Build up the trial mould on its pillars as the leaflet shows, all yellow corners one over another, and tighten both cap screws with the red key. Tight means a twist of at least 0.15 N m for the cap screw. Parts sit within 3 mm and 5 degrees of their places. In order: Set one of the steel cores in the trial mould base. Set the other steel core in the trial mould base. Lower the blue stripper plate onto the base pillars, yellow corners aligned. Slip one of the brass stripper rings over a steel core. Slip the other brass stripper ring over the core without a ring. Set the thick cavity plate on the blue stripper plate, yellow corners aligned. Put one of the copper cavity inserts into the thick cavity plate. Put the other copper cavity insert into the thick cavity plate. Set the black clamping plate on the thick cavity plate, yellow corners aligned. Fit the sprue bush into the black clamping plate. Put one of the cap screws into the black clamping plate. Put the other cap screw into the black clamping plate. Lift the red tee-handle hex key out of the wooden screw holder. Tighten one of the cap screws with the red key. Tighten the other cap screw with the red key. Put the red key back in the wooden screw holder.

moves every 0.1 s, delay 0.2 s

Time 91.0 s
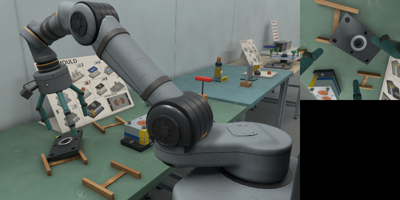C517 R435581437517598512402517506128e468503395

R493515496499503499500
hold
R500500500500500501500
hold
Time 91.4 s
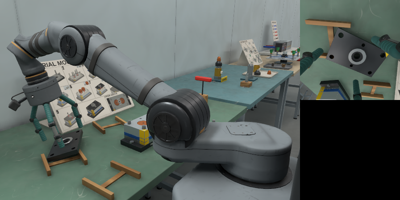C517 R429590434524597504405523522128e460513400

hold
R503508501500500501500
R506516502500500502500
R506518501
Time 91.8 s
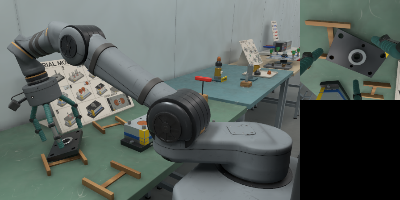C517 R428590434524597504405522522128e460513399

R504516500
R502509500
R501503500
hold
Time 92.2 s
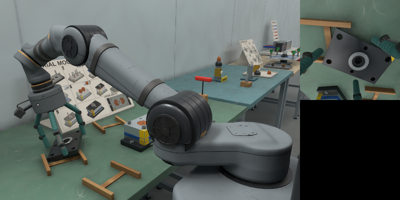C517 R431598434522597504405521522128e462513399

R500500500500500500476
hold
hold
hold
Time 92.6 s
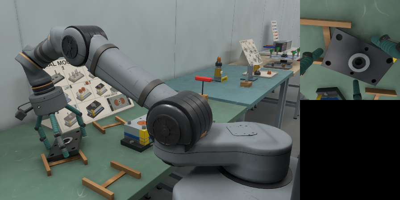C517 R431598434522597504405521522128e462513398

hold
hold
hold
hold
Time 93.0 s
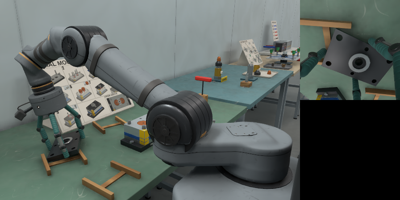C517 R431598434522597504405521522114e462513398

hold
hold
R500491501
R501481501e503495498
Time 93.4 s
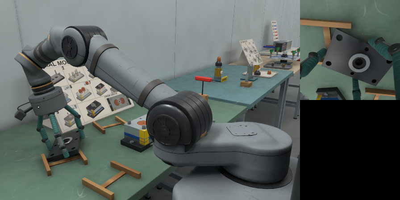C517 R431598434522597504405521522113e462513398

R505473503499496500500
R511469504498491500500
R515474506497486501500
R516481507496483501500
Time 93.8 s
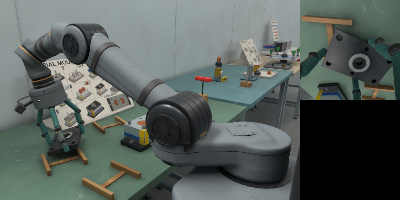C517 R432592435522597504404521520113e463511398

R517486507496482500500
R517488508497483500500
R518490508497483501500
R519490507496482501500
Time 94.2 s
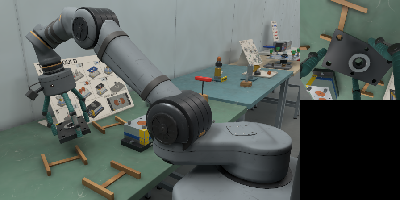C517 R438584437520598503402520498113e469503399

R519490508496482501500
R519491509497483502500
R519492508497483502500
R519492507497482501500
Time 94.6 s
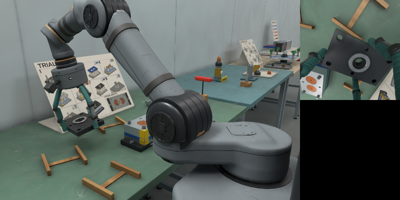C517 R447580441518598503408518466113e476497400

R518492508497482501500
R519493508497482502500
R520494508497483502500
R520494508498483502500
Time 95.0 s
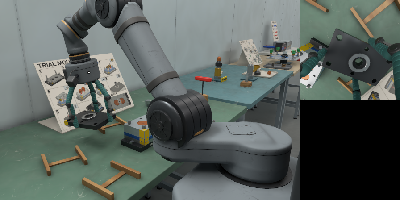C517 R455578445514599503420513441113e483491400

R519494509498482501500
R519494508498482501500
R519494508498483502500
R520495508498483502500
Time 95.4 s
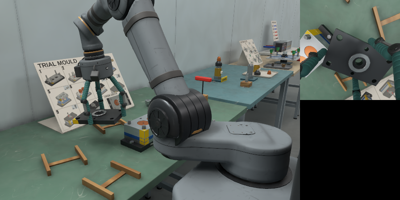C517 R463576448511599502439509421113e490487401

R520495508497482502500
R519496508498482502500
R519496509498482502500
R520496508498482502500
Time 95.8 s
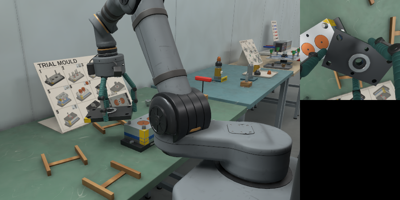C517 R472574452508600501463504407113e496484402

R520496508499482502500e510498502
R520497508499482502500
R519498508499482502500
R520498509499482501500
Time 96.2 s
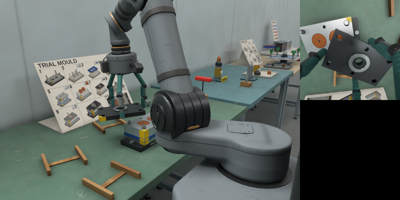C517 R481574456504600501491501400113e502483404

R520499509499482502500
R520499508499482502500
R520500508499482501500
R520502508499483501500
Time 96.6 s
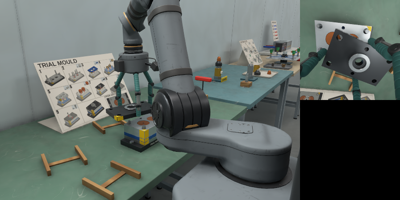C517 R489574459502600501519500402113e507481406

R520507508499486501500
R519510508500491501500
R512506504500496501500
hold
